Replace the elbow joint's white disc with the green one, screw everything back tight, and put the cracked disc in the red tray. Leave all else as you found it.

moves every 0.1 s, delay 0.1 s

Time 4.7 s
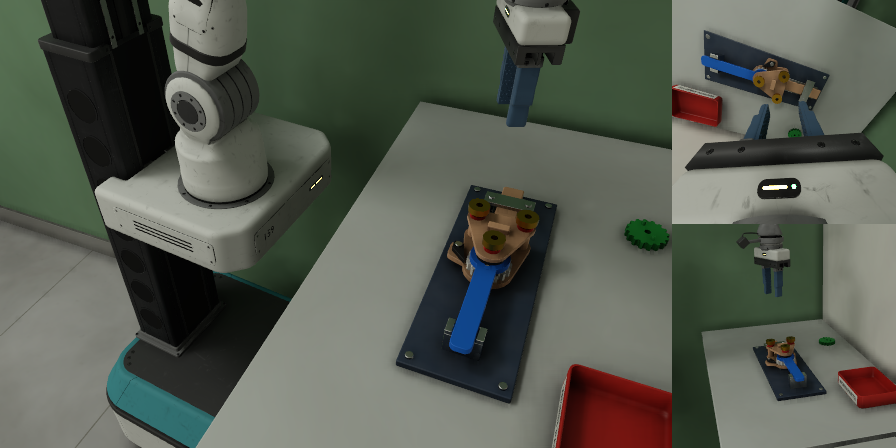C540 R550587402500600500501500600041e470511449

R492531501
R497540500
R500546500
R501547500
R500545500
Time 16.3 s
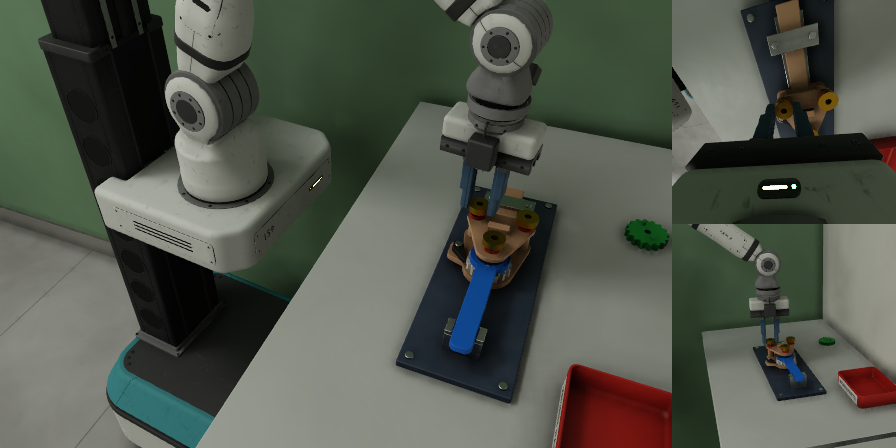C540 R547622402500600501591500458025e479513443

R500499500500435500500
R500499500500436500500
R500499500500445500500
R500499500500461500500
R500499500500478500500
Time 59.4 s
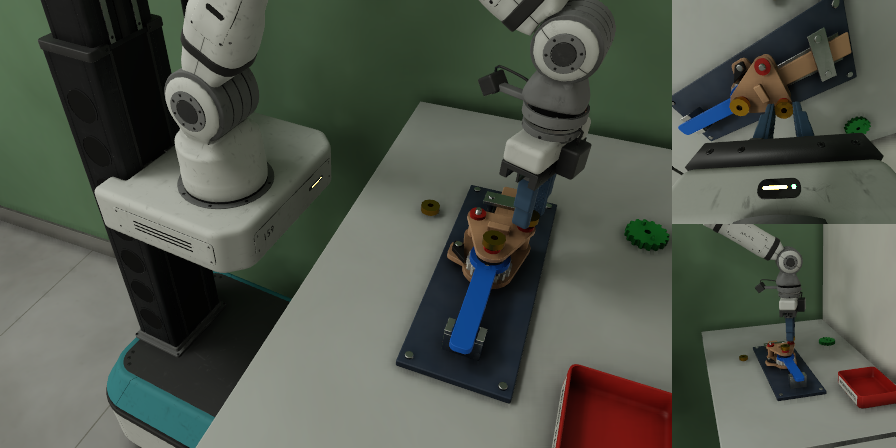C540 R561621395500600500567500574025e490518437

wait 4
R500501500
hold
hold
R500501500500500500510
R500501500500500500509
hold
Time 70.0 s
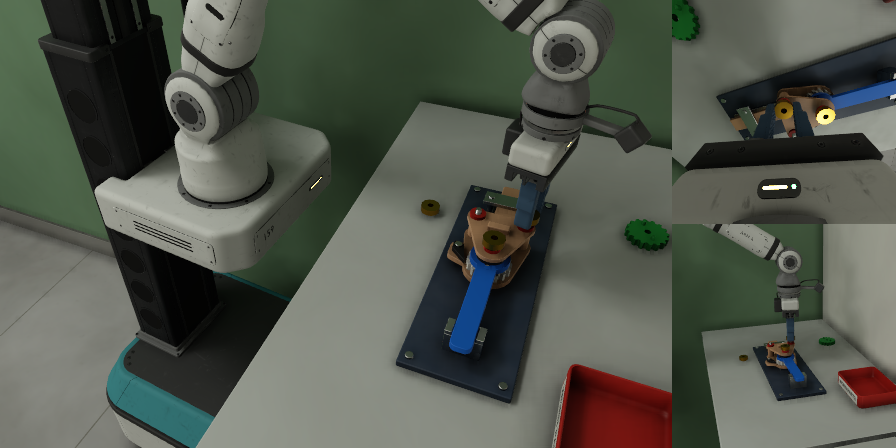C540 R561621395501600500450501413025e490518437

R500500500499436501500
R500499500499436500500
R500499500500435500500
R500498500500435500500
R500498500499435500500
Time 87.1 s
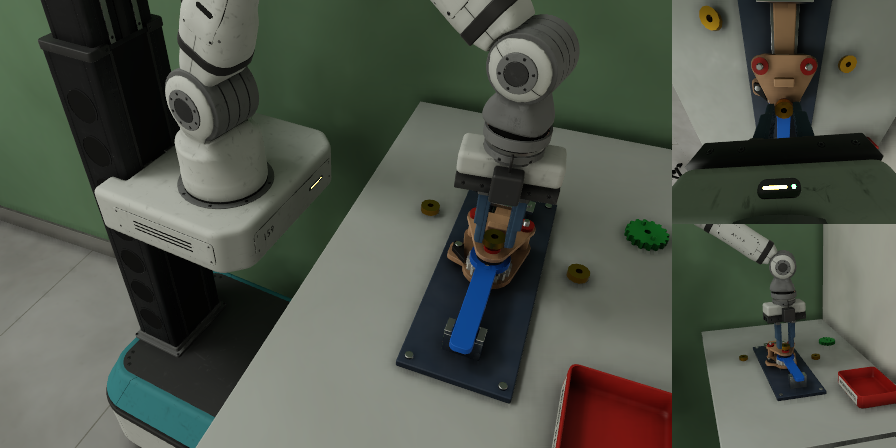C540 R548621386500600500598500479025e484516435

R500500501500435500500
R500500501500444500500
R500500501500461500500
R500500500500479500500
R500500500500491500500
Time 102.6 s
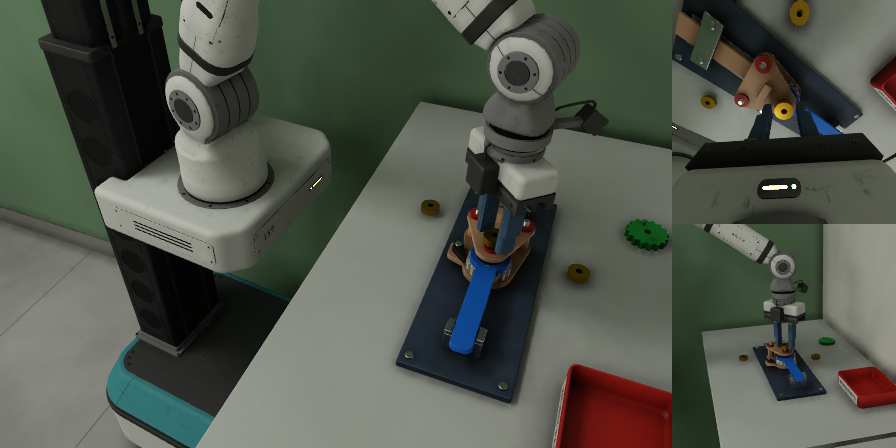C540 R548621386500600500520500402034e484516435

R500499500500565499500
R500500500500564499500
R499500500500564500500
R500500500500564500500
R500500500500565500500
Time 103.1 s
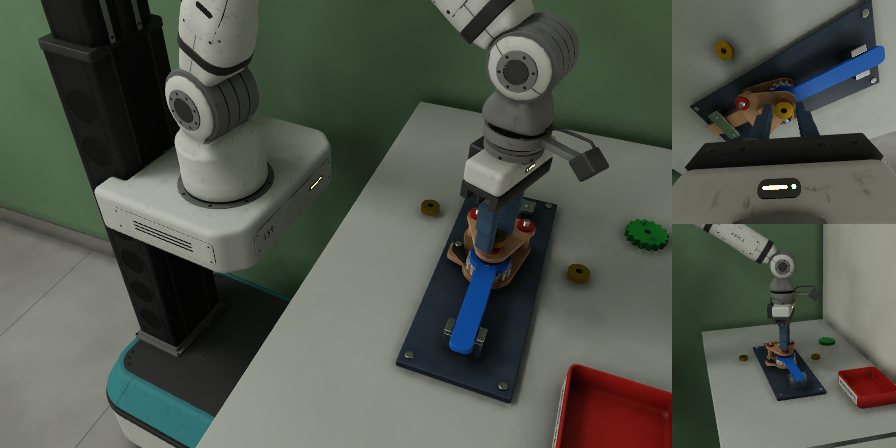C540 R548621386500600500421500439034e484516435

R500500500500565500500
R500500500500565499500
R500500500500564499500
R500499500500558500500
R500499500500548500500
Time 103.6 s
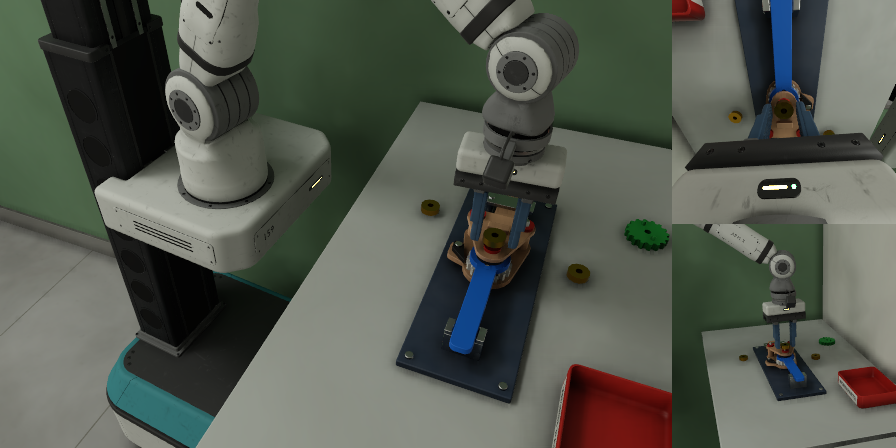C540 R548621386500600500415500552034e484516435

R500500500500532500466
R499500500500515500500
R500500500500504500500
hold
hold
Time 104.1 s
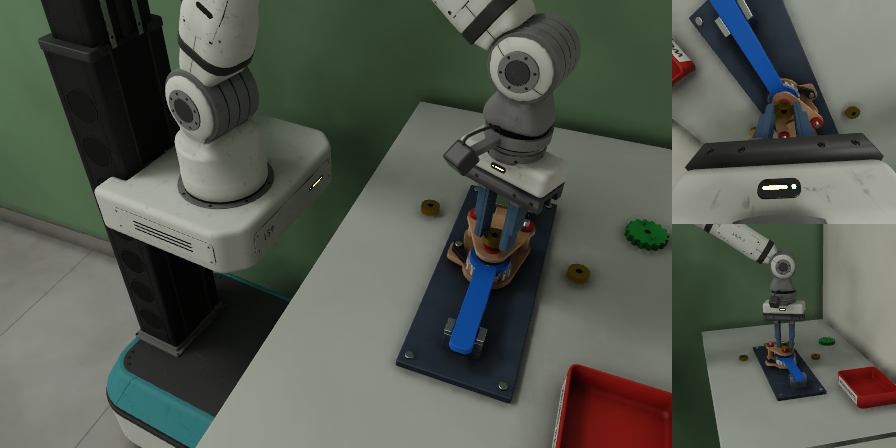C540 R548621386500600500433500575025e484516435

hold
R500500500500486500500
R500500500500463500500
R500500500500444500500
R500500500500437500500
R500500500500436500500
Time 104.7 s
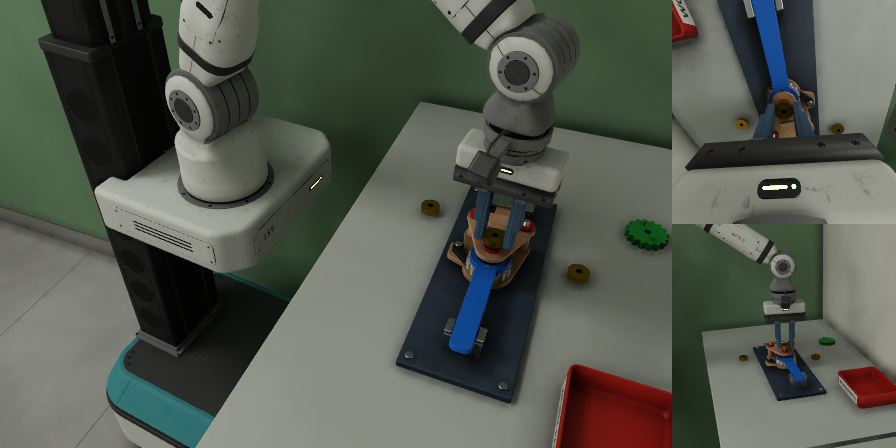C540 R548621386500600500404500530025e484516435

R500500501500435500500
R500500501500435500500
R500500501500435501500
R500500500500436501500
R500500500500436501500
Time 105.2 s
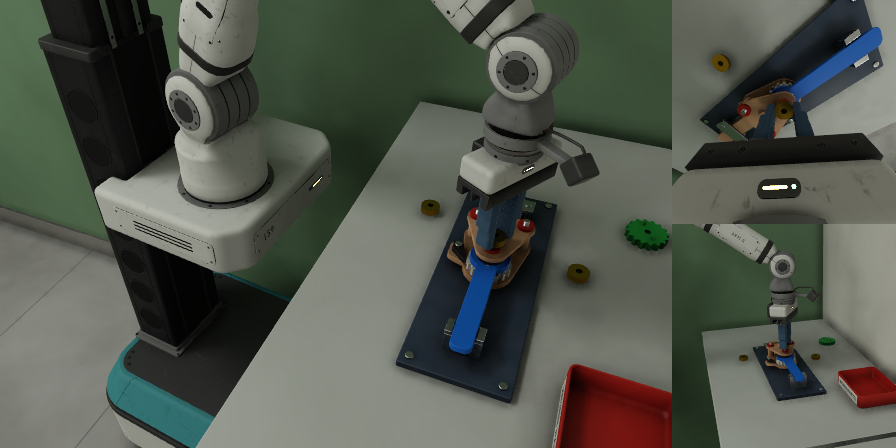C540 R548621386500600500432500427025e484516435

R500500500500436500500
R500500500500435500500
R500499500499435501500
R500499500499435501500
R500499500500436500500
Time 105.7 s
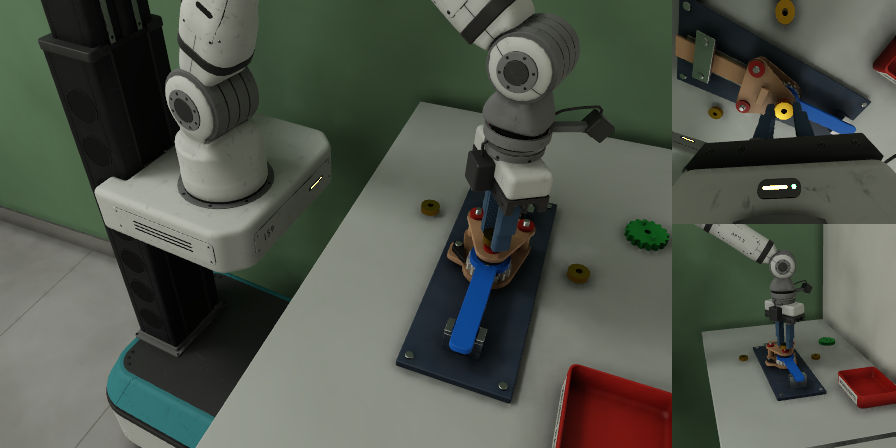C540 R548621386500600500525500403025e484516435

R500498500500436500500
R500498500500436500500
R500497500500435500500
R500497500500437500500
R500496500500440500500
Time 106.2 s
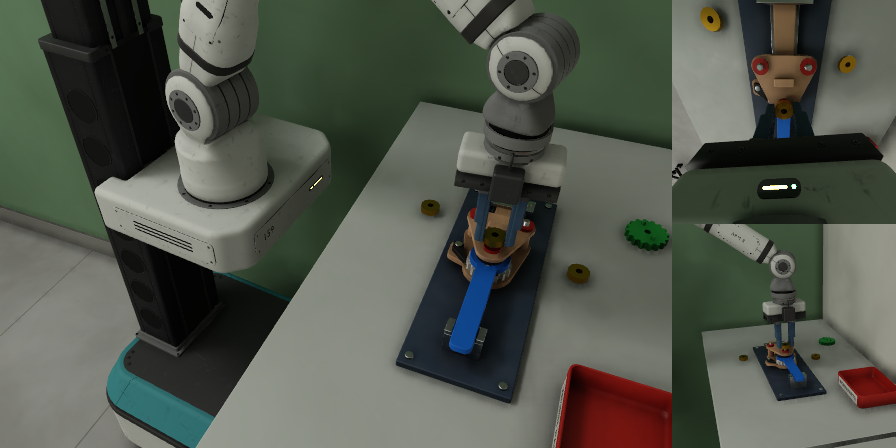C540 R548621386500600500598500480025e484516435

R500496500499454500500
R500497500500476500500
R499500500500493500500
hold
hold
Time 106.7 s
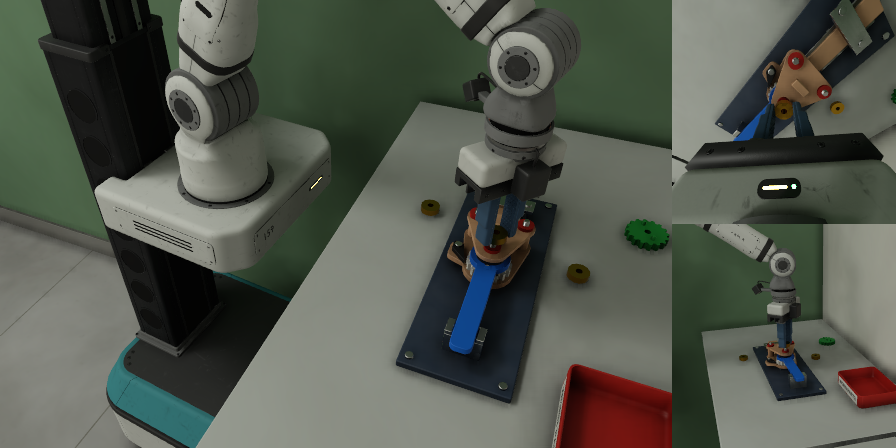C540 R548620386500600500591500542025e483516436

R500496500500511500500
R499493501500523500500
R495493506500538500500
R489497513500548500500
R479499524500554500500
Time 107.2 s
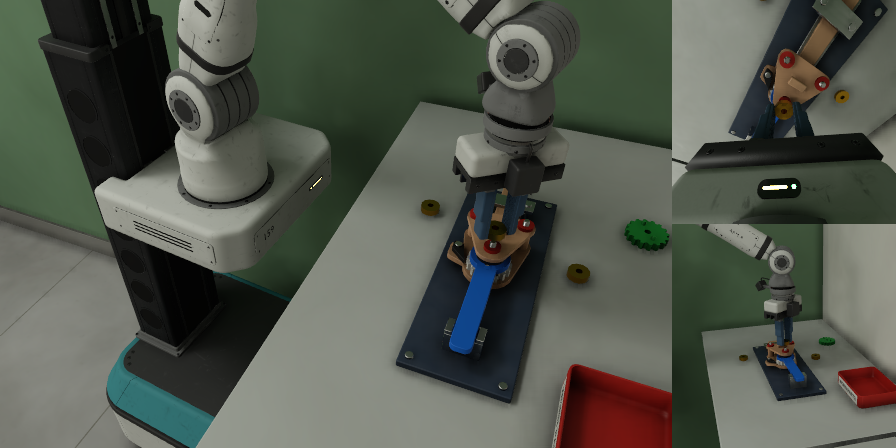C540 R547618387500600500600500505025e481515438

R469500535500556500500
R463501541500556500500
R464506540501556500500
R473517530501556500500
R482529519501556500500
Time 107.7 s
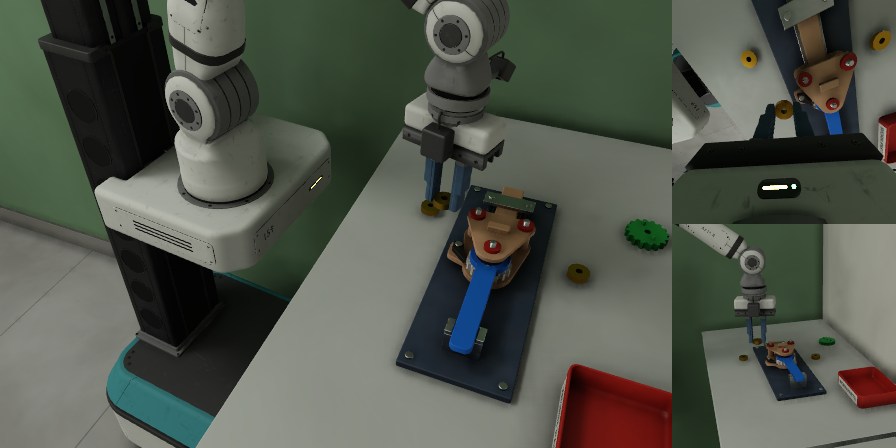C540 R532620404500600500561500421025e466510449

R492538509501555500500
R497541503500554500500
R500533500500545500500
R501522500500534500500
R500510500500519500500
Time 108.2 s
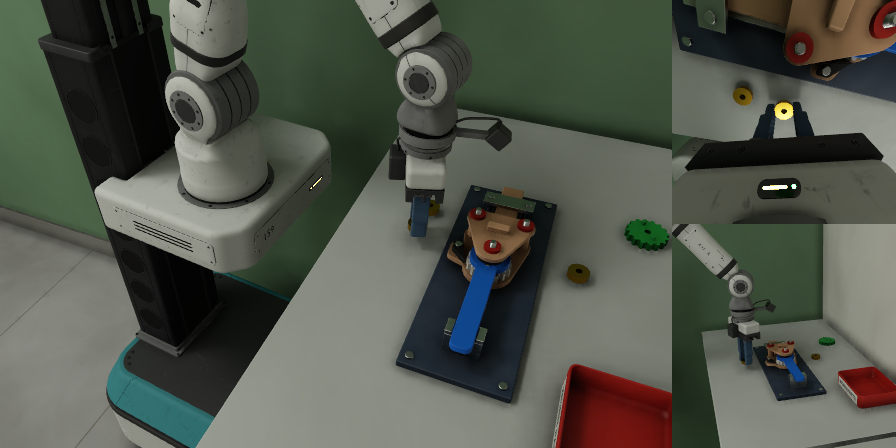C540 R529637408500600500479500402025e474512444

R500503500500507500500
hold
hold
R500501500500500500516
hold
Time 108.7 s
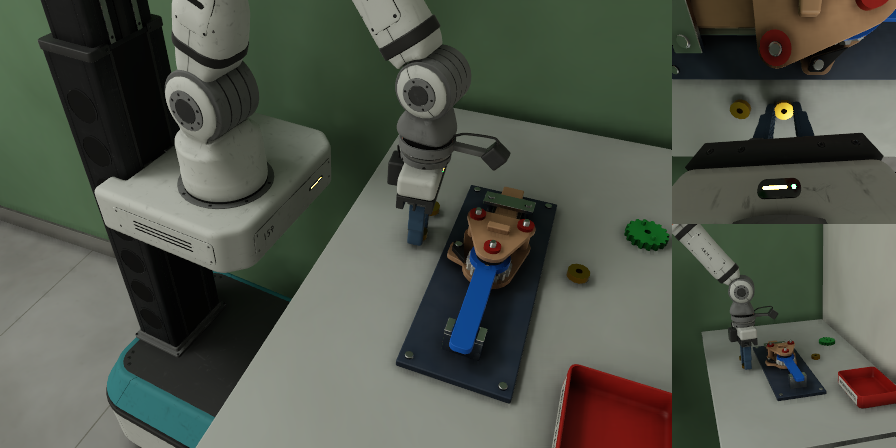C540 R529638408500600500468500405025e475512444

hold
hold
hold
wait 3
R500491500
R500480500500501500500
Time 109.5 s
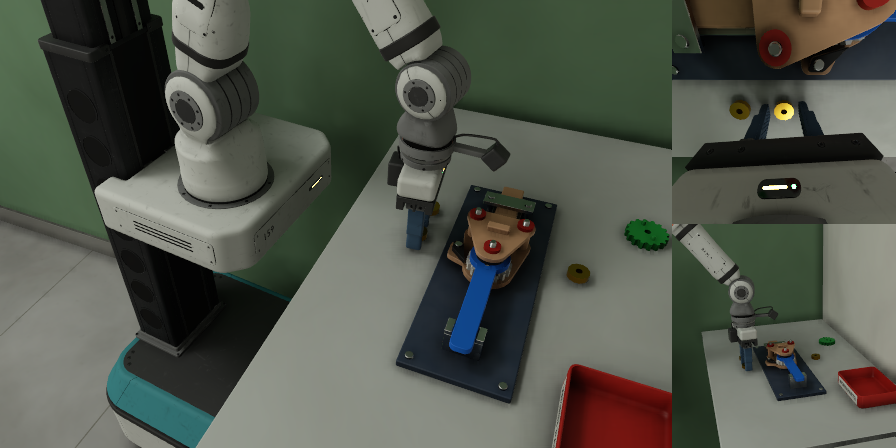C540 R529638408500600500468500405041e474512444

R499465500500502500500
R500457499500502500482
R505461496500502500500
R513472492500503500500
R526487485500503500500
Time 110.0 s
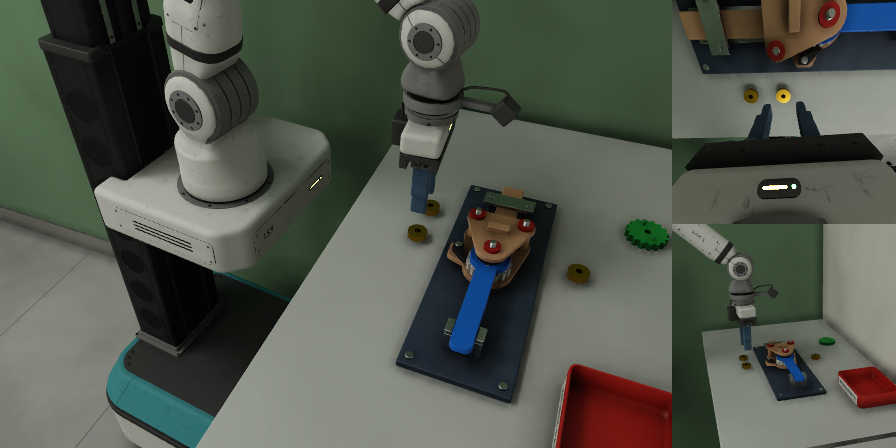C540 R530622407500600500465500406030e466510450

R537495479500503500500
R543500475500502500500
R542500475500502500500
R532500481500502500500
R521501488
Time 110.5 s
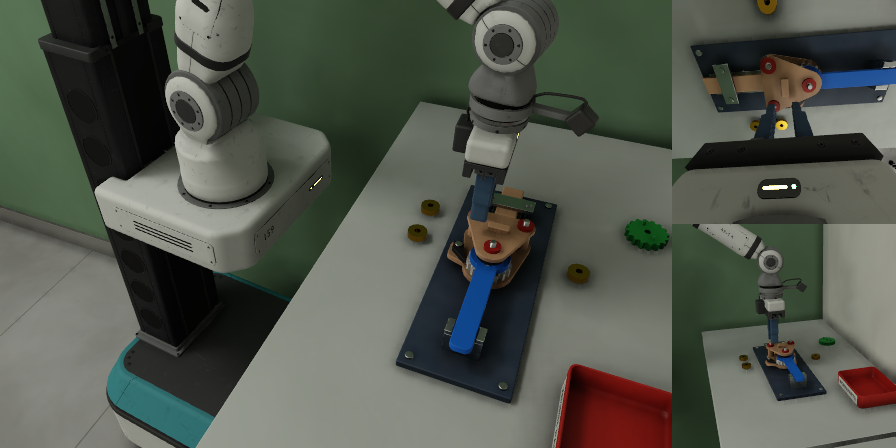C540 R549619395500600500461500408023e481515440

R510503495
R503506498
R500511500
R500513500
R500510500
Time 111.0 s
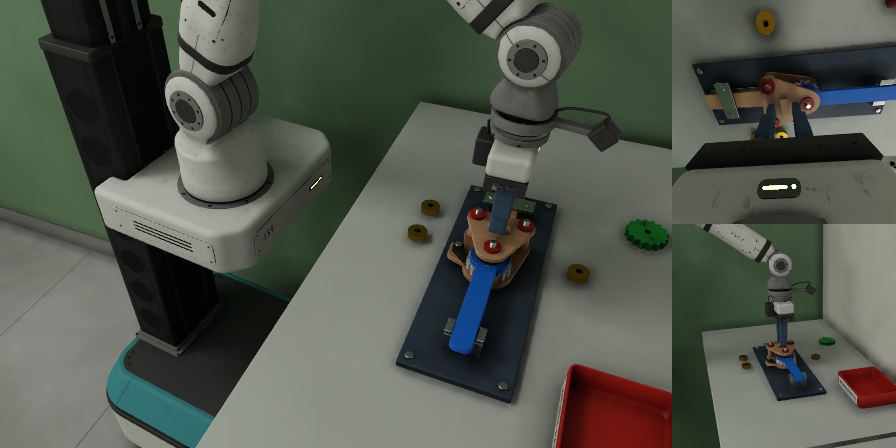C540 R552623394500600500460500408023e484516438

hold
hold
hold
hold
R500500500500500500477
hold
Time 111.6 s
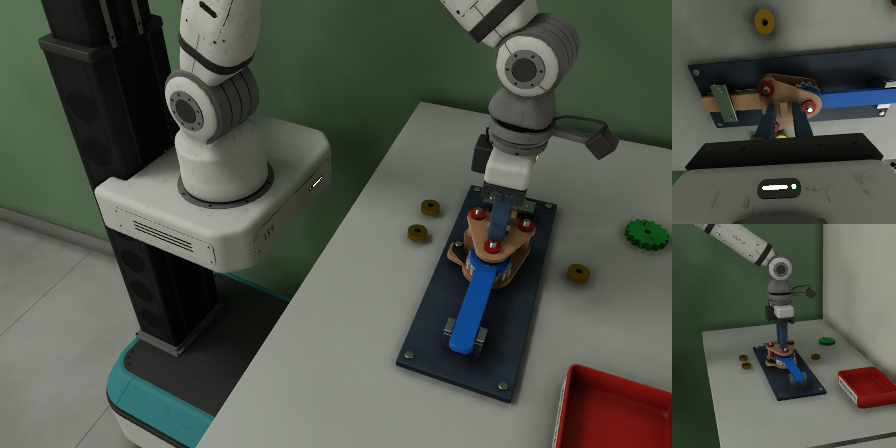C540 R552624394500600500460500408023e485516438

hold
hold
hold
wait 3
R500491500
R500484500
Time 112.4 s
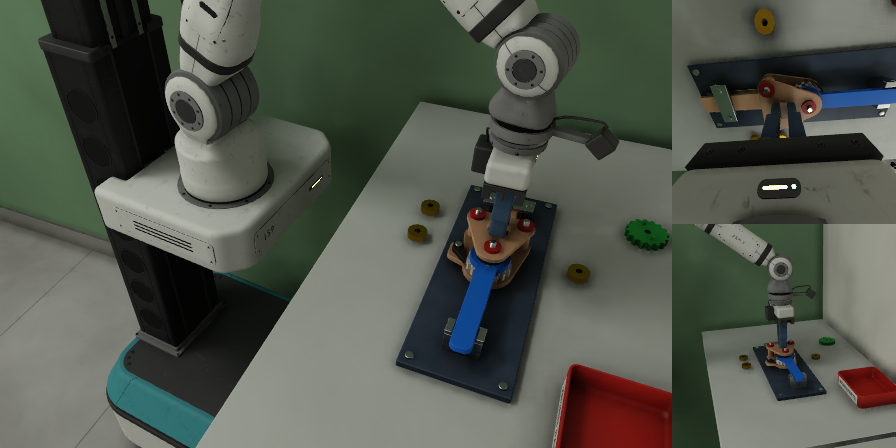C540 R552624394500600500460500408010e485516438

R500481500
R500485501
R499491506
R498496513
R496500526
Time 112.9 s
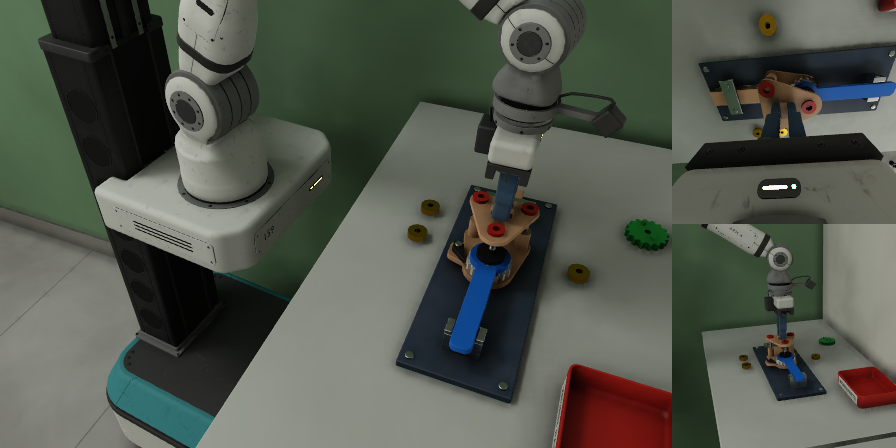C540 R552617395500600500460500408010e482515441

R494500539
R492500553
R490501562
R490508566
R490516566
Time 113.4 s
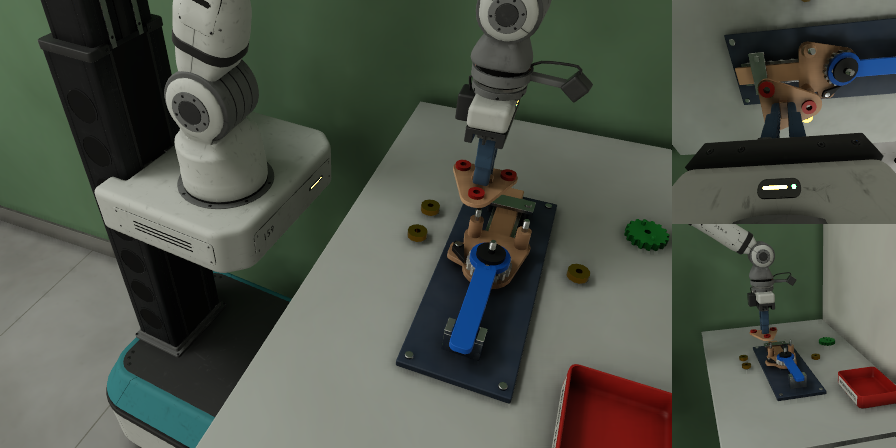C540 R549618416500600500460500408010e475512449

R491525559
R493530549
R495532534
R498532521
R499526509
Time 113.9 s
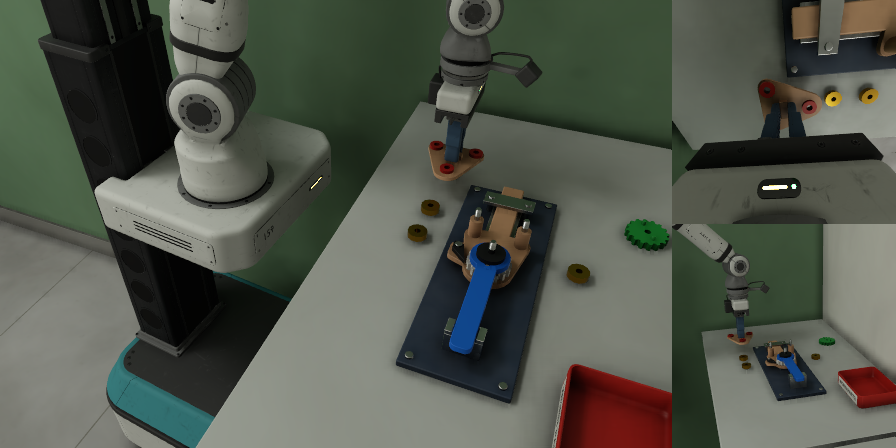C540 R545631443499600500460500408010e476511455

R500519503
R500510500
hold
hold
R500500500500500499512
